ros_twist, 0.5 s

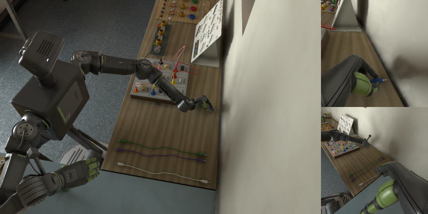R 323 -279 378, -31 39 -87, 77 64 1, 96, tips 15 -12 123, 21 106 124, 4 106 125, -13 107 122, -28 104 102. L 712 401 31, 70 9 -70, 13 -99 0, 2, tips 15 -34 125, 16 -58 126, 7 -44 68, -10 -40 60, -21 -40 55. Base. Camera 698 -531 1247, -18 56 -81, 94 33 2

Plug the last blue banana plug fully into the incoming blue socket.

right_twist: {linear: {x: 0.000, y: 0.000, z: 0.000}, angular: {x: 0.00, y: 0.00, z: 0.00}}
right_gripper: {position: 0.096}
right_thumb: {thumb_x: 0.000, thumb_y: 0.000, thumb_z: 0.000}
right_index: {index_x: 0.000, index_y: 0.000, index_z: 0.000}
right_middle: {middle_x: 0.000, middle_y: 0.000, middle_z: 0.000}
right_ring: {ring_x: 0.000, ring_y: 0.000, ring_z: 0.000}
right_little: {little_x: 0.000, little_y: 0.000, little_z: 0.000}
left_twist: {linear: {x: -0.011, y: 0.003, z: 0.053}, angular: {x: -0.01, y: 0.16, z: -0.19}}
left_gripper: {position: 0.001}
left_thumb: {thumb_x: 0.001, thumb_y: -0.007, thumb_z: -0.002}
left_index: {index_x: 0.002, index_y: 0.007, index_z: -0.004}
left_middle: {middle_x: 0.000, middle_y: -0.002, middle_z: -0.004}
left_ring: {ring_x: 0.000, ring_y: -0.004, ring_z: -0.005}
left_little: {little_x: -0.002, little_y: -0.003, little_z: -0.005}
cmd_vel: {linear: {x: 0.000, y: 0.000}, angular: {z: 0.000}}
